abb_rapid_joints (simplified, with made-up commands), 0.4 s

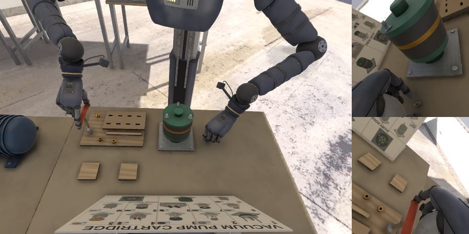R joints 47 63 -72 115 36 -54 50, 490 -252 962, -2 -3 -100, 97 23 -3, 62, tips 14 -8 124, 15 95 126, 6 45 63, -10 43 56, -22 42 51. L joints 5 58 -45 116 37 -38 10, 386 214 869, 1 0 -100, -77 64 -1, 15, tips 15 -26 124, 15 -68 126, 7 -43 74, -10 -40 67, -21 -39 60. Torso joints 838. Base. Camera 865 143 1490, -65 -11 -75, -23 97 6
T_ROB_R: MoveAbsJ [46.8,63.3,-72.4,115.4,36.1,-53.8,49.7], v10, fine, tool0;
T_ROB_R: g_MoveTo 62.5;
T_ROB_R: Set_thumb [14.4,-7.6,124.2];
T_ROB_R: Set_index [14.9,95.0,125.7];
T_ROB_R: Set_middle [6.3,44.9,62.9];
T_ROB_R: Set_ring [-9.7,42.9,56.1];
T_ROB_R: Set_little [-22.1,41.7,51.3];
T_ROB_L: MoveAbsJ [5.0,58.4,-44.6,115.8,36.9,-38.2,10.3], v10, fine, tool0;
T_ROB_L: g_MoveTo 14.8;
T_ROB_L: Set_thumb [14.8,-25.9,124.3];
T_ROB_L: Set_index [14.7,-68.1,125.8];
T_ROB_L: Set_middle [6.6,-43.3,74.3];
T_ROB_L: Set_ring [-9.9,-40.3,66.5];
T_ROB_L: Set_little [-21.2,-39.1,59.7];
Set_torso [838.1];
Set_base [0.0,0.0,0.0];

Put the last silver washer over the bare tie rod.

T_ROB_R: MoveAbsJ [46.1,62.9,-72.6,114.9,35.2,-53.2,50.0], v20, fine, tool0;
T_ROB_R: g_MoveTo 47.6;
T_ROB_R: Set_thumb [14.2,2.5,126.2];
T_ROB_R: Set_index [15.2,84.6,127.3];
T_ROB_R: Set_middle [6.3,44.9,62.8];
T_ROB_R: Set_ring [-9.9,42.3,55.8];
T_ROB_R: Set_little [-21.5,40.9,51.4];
T_ROB_L: MoveAbsJ [3.8,59.0,-44.7,115.1,36.5,-36.3,10.1], v30, fine, tool0;
T_ROB_L: g_MoveTo 14.6;
T_ROB_L: Set_thumb [14.6,-25.7,124.7];
T_ROB_L: Set_index [14.5,-67.5,125.8];
T_ROB_L: Set_middle [6.6,-43.3,74.4];
T_ROB_L: Set_ring [-9.9,-40.2,66.8];
T_ROB_L: Set_little [-21.0,-39.1,59.7];
Set_base [0.1,0.0,0.0];
